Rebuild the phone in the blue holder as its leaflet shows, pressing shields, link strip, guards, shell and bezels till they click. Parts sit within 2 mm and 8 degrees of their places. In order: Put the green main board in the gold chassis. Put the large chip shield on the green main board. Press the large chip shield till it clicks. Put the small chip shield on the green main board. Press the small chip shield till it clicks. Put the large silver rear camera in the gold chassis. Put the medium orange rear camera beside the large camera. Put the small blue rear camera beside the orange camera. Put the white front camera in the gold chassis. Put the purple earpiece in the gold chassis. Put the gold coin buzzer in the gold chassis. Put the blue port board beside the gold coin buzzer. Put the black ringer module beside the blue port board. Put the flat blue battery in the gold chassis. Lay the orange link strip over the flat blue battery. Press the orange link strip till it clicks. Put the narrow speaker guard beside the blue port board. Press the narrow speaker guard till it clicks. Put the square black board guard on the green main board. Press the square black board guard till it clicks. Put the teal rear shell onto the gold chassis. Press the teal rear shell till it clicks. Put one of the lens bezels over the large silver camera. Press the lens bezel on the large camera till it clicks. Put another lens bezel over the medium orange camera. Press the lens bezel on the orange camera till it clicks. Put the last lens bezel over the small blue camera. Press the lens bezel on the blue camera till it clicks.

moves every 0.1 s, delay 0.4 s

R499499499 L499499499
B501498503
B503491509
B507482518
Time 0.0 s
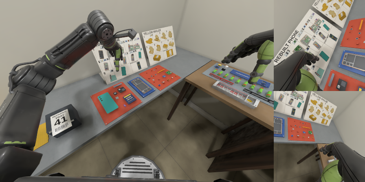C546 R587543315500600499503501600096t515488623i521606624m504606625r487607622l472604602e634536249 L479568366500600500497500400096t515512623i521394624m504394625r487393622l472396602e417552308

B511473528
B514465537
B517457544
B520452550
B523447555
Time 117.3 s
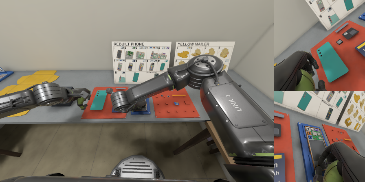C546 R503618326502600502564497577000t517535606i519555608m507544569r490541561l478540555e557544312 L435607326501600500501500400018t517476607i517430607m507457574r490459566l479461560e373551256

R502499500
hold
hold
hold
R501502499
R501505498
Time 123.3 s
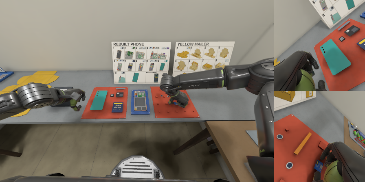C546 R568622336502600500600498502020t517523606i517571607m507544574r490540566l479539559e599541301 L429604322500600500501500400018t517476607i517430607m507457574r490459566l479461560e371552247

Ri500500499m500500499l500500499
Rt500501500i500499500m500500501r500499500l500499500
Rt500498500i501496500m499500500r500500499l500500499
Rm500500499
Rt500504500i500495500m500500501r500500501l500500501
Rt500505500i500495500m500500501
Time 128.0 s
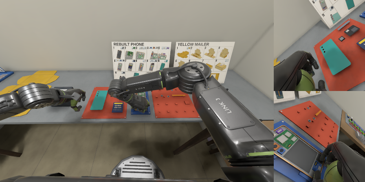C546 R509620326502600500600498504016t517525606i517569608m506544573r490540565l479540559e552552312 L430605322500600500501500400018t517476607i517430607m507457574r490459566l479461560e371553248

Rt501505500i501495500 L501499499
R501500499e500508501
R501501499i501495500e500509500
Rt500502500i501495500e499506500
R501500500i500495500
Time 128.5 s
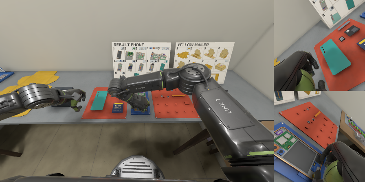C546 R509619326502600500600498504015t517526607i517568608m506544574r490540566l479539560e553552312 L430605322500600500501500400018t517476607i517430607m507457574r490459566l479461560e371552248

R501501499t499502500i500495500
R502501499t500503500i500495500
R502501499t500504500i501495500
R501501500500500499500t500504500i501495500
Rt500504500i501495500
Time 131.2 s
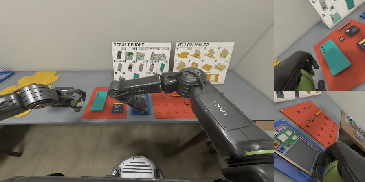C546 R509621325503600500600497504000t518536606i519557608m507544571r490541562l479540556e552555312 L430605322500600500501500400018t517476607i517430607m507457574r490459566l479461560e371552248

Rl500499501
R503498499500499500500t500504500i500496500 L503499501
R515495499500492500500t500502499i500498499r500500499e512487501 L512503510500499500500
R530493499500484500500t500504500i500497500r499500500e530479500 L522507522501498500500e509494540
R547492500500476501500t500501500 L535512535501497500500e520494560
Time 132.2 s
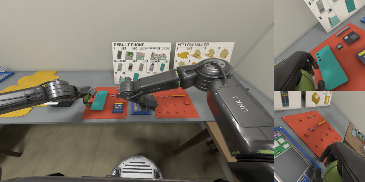C546 R527615326502600501593498537008t518530606i518563608m507544574r490540566l478539560e573544311 L443610336500600500506500400018t517476607i517430607m507457574r490459566l479461560e380548272

R559489496500468500500r500499500 L514504515e516501516
R557489496499469500500
R554490497499470500500
R553490498500471501500
R549491499500473501500 L500500499
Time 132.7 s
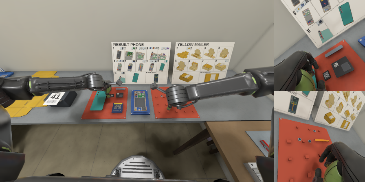C546 R559610325501600500554499584008t517531607i518563608m507544574r490541566l478539560e615537286 L460617354499600501510501401018t517476607i517430607m507457574r490459566l479461560e396550294

R542493499500477500500
R530494500500484500500
R514496500500492500500 L499499500
hold
R499499499
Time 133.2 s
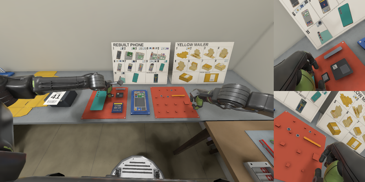C546 R585606324499600499506501600007t517531607i518563608m507544574r490540566l478539560e637549245 L460617354499600502511502401018t517476607i517430607m507457574r490459566l479461560e395550295

hold
hold
hold
R498499498 L498499499
hold
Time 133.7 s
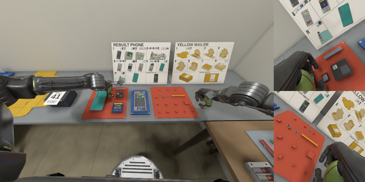C546 R589605324499600499499501600007t517531607i518563608m507544574r490540566l478539560e638552240 L460617354499600502511502401018t517476607i517430607m507457574r490459566l479461560e396550294

L498499499
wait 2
L499508499
L499516499500501500500
L500517499
L500513499
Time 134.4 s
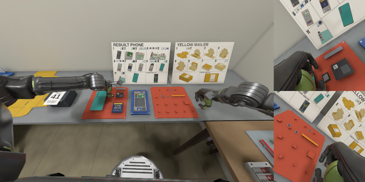C546 R589605324499600499499501600007t517531607i518563608m507544574r490540566l478539560e638552240 L459617354499600502510502401018t517476607i517430607m507457574r490459566l479461560e395550294

L500508498
L499505499
R499498499
hold
hold
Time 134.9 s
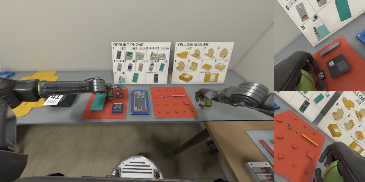C546 R589605324499600499499501600007t517531607i518563608m507544574r490540566l478539560e638552240 L459625354499600502510502400018t517476607i517430607m507457574r490459566l479461560e396554295

hold
Lt500488500i501511501
Lt500497499i500502500m500500499r500500499l500500499
Lt500498499i500501499m500500497r500500497l500500498
Lt500499499i500500499l500500497
Lm500500497r500500497
Lm500500497r500500497l500499498
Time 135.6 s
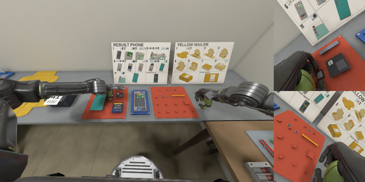C546 R589605324499600499499501600007t517531607i518563608m507544574r490540566l478539560e638552240 L459625354499600502510502400011t517472607i518435608m507457574r490459566l479461560e396554295

Lt500496501i500504501m500500503r500500503l500500503
Lt501500500i500501500l500500503
Lt500499499i500502499m500500502r500500501l500500501
Lm500500498r500500497l500500498
Lt500497499i500503499m500500497
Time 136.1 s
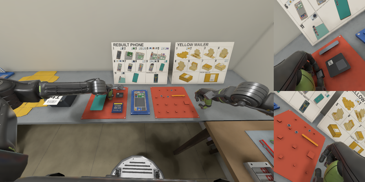C546 R589605324499600499499501600007t517531607i518563608m507544574r490540566l478539560e638552240 L459625354499600502510502400009t517470606i518435607m507457570r490459562l479460556e396554295

Lm500500497l501500498
Lr499499498l500499498
L500496499m500500498
L500492499
L499489499
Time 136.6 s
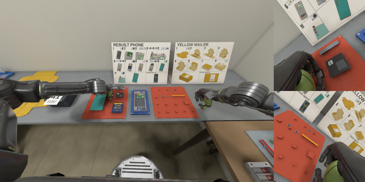C546 R589605324499600499499501600007t517531607i518563608m507544574r490540566l478539560e638552240 L459625354499600502510502400009t517471606i518436608m507457571r490460562l479461557e396554295

L501488498500499499500
L509486494500493499500e507492506
L519485489500485500500e521491517
L530487483500476501500
L538491479500470500500
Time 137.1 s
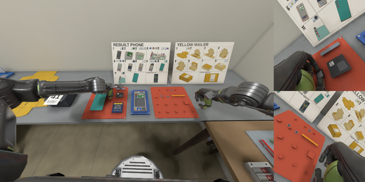C546 R589605324499600499499501600007t517531607i518563608m507544574r490540566l478539560e638552240 L460621354500600502510502401009t517471607i518436608m507457568r490459561l478460555e395553294

L542496478500468500500
L542499478500467500500e564502528
Re500497500 L542500477500467500500e569491523
L541499477500467501500e569483515
L540498477500467500500e568483508
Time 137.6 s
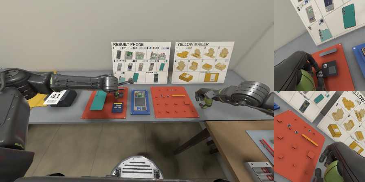C546 R589604324499600499499501600007t517531607i518563608m507544574r490540566l478539560e638552240 L474616347500600502547502412009t517471607i518436608m507457568r490459561l478460555e415552308

L540500477499467500500e566484501
L540500478500467500500e561494497
L539504477499468500500e556501493
L532507480499476500500e556475484
L521507487500483500500e552463479
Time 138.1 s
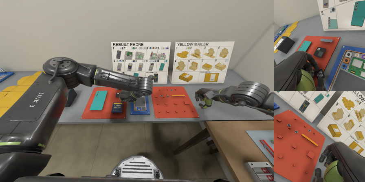C546 R589605324499600499499501600007t517531607i518563608m507544574r490540566l478539560e637552240 L496616335498600501589503455009t517471607i518436608m507457568r490459561l478460555e451545315

L513503494501488499500e534475483
L506502496500494498500e515492492
L500500499e504498498
L498499499499500500500
hold
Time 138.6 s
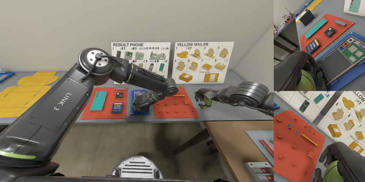C546 R588605324499600499499501600007t517531607i518563608m507544574r490540566l478539560e637552240 L512619326496600500600504499009t517471607i518436608m507457568r490459561l478460555e477535307

L499499498500500500500
L499499499
L499501499
L499504499
L499505499
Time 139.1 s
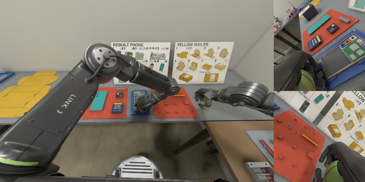C546 R588605324499600499499501600007t517531607i518563608m507544574r490540566l478539560e637552240 L513620326497600500600503502009t517471607i518436608m507457568r490459561l478460555e478535307

L499503499
hold
hold
Lt500499499i500501499
Lt500499500i500501500
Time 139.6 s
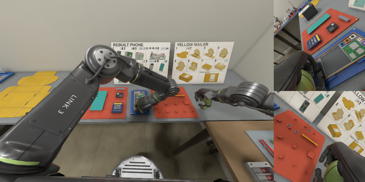C546 R588605324499600499499501600007t517531607i518563608m507544574r490540566l478539560e637552240 L513622326497600500600503502009t517471607i518436608m507457568r490459561l478460555e479536307

Lt500502500i500498500
Lt500504501i500497500
hold
Lt500502500
L499498499
L500497499
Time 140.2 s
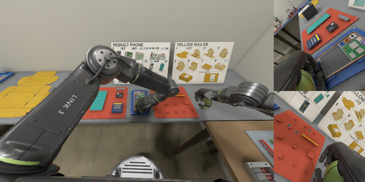C546 R588605324499600499499501600007t517531607i518563608m507544574r490540566l478539560e637552241 L513622326497600500600503502010t517471606i518435608m507457568r490459561l478460555e479536307

L499494500m500500502r500500501l500500501
L499491499m500500504r500501503l500500502
L499492499m500500504
L499495499m500500503r500501503
Lm499500502l501500501
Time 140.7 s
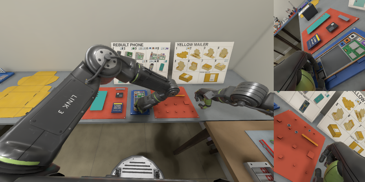C546 R588605324499600499499501600007t517531607i518563608m507544574r490540566l478539560e637552241 L513621326497600500600503502014t517474606i517433608m507457569r490459561l478460555e478535307

Lr500500502
Ll500500501
L496498499500504500500t500502500i500498500e496501502
L489494500500511500500i499498500l500501501e482499506
L481493501500520499500e470502511
L474495501500528499500e459504513
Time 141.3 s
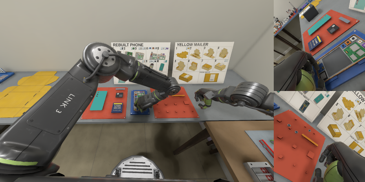C546 R588605324499600499499501600007t517531607i518563608m507544574r490540566l478539560e637552240 L513619326497600500600503502014t517474606i518433608m506457574r490460565l478460558e478534307

L470496501500533500500l501500501e453506512
L469496501500534500500e454499507
L469496501500534500500e456489501
L469495502500534500500
L469494502500534500500e447494495
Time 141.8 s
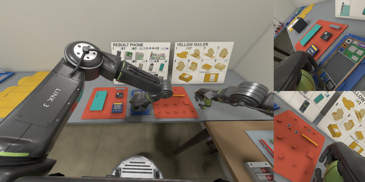C546 R588605324499600499499501600007t517531607i518563608m507544574r490540566l478539560e637552241 L503616326498600500593502463017t517476606i517431608m506457574r490460566l478461559e460535312

L468494501500534500500e441497491
L468495501500534499500e440494484
L469494502500534499500e439491477
L472494501500532500500e443493473
L477495500500526500500
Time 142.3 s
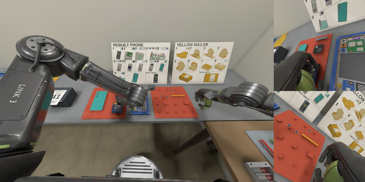C546 R589605324499600499499501600007t517531607i518563608m507544574r490540566l478539560e637552240 L487614327499600501552501414017t517476606i517431608m506457574r490460566l479461560e432531310

L484497500500517500500
hold
L498499500500502500500
hold
hold
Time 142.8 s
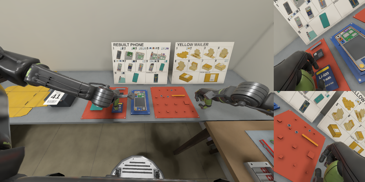C546 R589605324499600499499501600007t517531607i518563608m507544574r490540566l478539560e638552240 L474612328500600500503500400017t517476606i517431608m506457574r490460566l479461560e406528298

Lt500501501i500499501m500500501
Lt500505507i500493509m500499510
Lt501517516i501479517m499488533
Lt499529516i502470514m499459547
Lt500529509i505476507m500445539
Lt498520501i506488501m502450519
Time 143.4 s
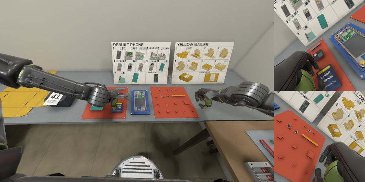C546 R589605324499600499499501600007t517531607i518563608m507544574r490540566l478539560e638552240 L474612328500600500501500400017t517476607i517430609m506457574r490460566l479461560e405529297

Lt498509499i505494499m502471503
Lt498504499
hold
hold
hold
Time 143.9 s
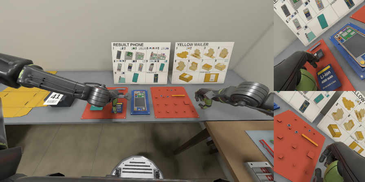C546 R589605324499600499499501600007t517531607i518563608m507544574r490540566l478539560e638552240 L474612328500600500501500400096t516511623i523397625m506398626r490460566l479461560e405529297

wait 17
L499508499t500492501i500506501m500506500
L499516499t500491501i500509501e500516506
L499516499t500492501i500508501m500506500e499520506
L498512499t500496501i500502501m500501501e497517503
L498508499501500500500t500499500i500501500m500504500
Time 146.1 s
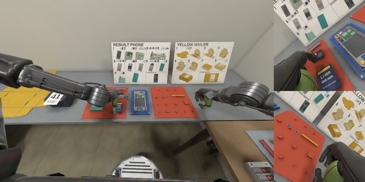C546 R589605324499600499499501600007t517531607i518563608m507544574r490540566l478539560e638552240 L474612328500600500501500400096t515512623i524395624m507394625r490460566l479461560e405529298

L499505499
hold
hold
hold
Lt500492500i500507500m500506500
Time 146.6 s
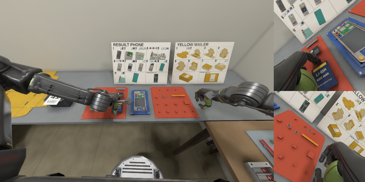C546 R589605324499600499499501600007t517531607i518563608m507544574r490540566l478539560e638552240 L473619328500600501501501400085t515502624i524403626m506402625r490460566l479461560e405537299

Li500511500m500511500
Lt500493500i500506500m500506500
Lt500495500i500505500m500505500
Lt500494500i500501500m500500501
Lt500490500i500504500m500503500r500500497l500500498
Lt500491501
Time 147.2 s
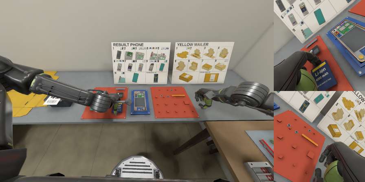C546 R589605324499600499499501600007t517531607i518563608m507544574r490540566l478539560e638552240 L473620328500600501501501400070t515497624i524412625m506411625r490460566l479461560e405537300

Lt500491500i500506500m500505499l501500497
Lr500500497
Ll501499498
Lr500500497l500500498
hold
L499496500r500499497l500500498
L499492500
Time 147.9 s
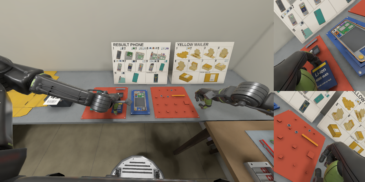C546 R589605324499600499499501600007t517531607i518563608m507544574r490540566l478539560e638552240 L473620328500600501501501400068t515495624i524412625m507412625r490460561l479460556e405537300

L500489499
L502487499t501490501r500499499l500499498
L511484503
L523483507500499500500
L538489511e538491520
L548495514e549495523
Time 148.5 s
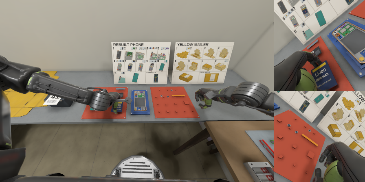C546 R589605324499600499499501600007t517531607i518563608m507544574r490540566l478539560e638552240 L474616328500600501501501400068t515495624i524412625m507412625r490459558l478460553e404535299

L552499516e552501522
L550501515e550504517
L542508512
L530515508
L515510504501499499500
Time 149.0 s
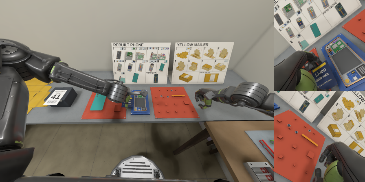C546 R589605324499600499499501600007t517531607i518563608m507544574r490540566l478539560e637552240 L494612335500600500502500400068t515495625i524412625m507412625r490458558l478459552e424532308

hold
L498499499
hold
hold
hold
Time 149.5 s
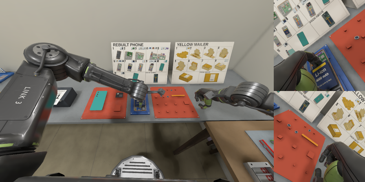C546 R589605324499600499499501600007t517531607i518563608m507544574r490540566l478539560e637552240 L508616339500600501503501400068t515495625i524412625m507412625r490458558l478459552e438536312

L499502499500501500500
L499505499
L499504500
hold
L499499499
hold
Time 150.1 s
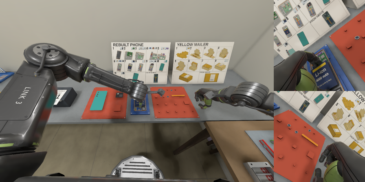C546 R589605324499600499499501600007t517531607i518563608m507544574r490540566l478539560e637552240 L508618339500600501502501400068t515495625i524412625m507412625r490458558l478459552e438537313

hold
hold
hold
L498499499t502491500i499505501r500499499
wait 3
Lt500493500i500504500m500503500
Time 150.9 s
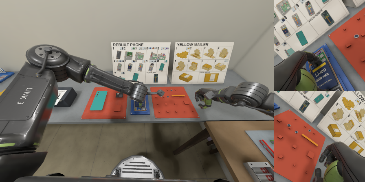C546 R589605324499600499499501600007t517531607i518563608m507544574r490540566l478539560e637552240 L508618339500600501502501400068t516495625i524412625m507412625r490458558l478459552e438537313

Lt500498500i500501500m500501500
Lt500501500i500499500m500499500
Lt500503500i500497500m500497500
Lt500504500i500495500m500495500
Li500497500
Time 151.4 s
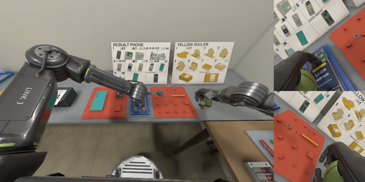C546 R589605324499600499499501600007t517531607i518563608m507544574r490540566l478539560e637552240 L508618339500600501502501400068t517495625i524412626m507412625r490458557l478459552e438537313

hold
hold
Lm500499500r500501501l500500501
L499497499t499501500i500499500r500502503
L499495499r500502507l501502505
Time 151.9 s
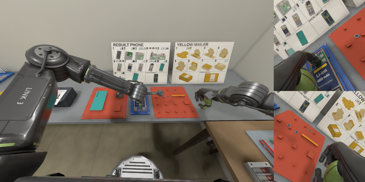C546 R589605324499600499499501600007t517531607i518563608m507544574r490540566l478539560e637552240 L508618339500600501502501400077t516500625i524408626m507407625r490458557l478459552e438537313

L499490499
L499488499i500499500l500501502
L500491499r500500502l500500502
Lr500500502
hold
Ll500500502
R499499500500501500500 L496498499
